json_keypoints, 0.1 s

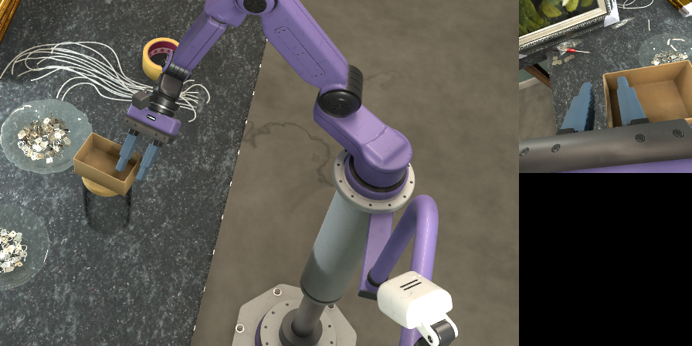R 465 118 235, 19 80 -57, 97 -23 0, 32. Camera 244 978 1659, -1 -54 -84, -97 -19 14
{"arm": {"points": [442.1, 22.4, 304.3, 439.1, 123.9, 235.3, 490.1, 112.0, 235.4]}}

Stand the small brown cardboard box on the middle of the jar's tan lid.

{"arm": {"points": [440.4, 14.9, 334.0, 437.4, 116.4, 265.0, 488.4, 104.5, 265.1]}}
